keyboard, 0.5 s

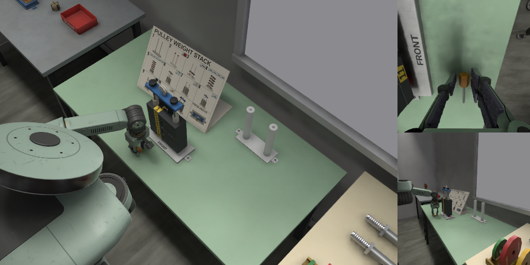R -264 1397 892, -9 99 8, -69 0 -72, 31. Base. Camera 1418, -1 82 57, 100 1 0

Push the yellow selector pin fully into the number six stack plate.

> x31
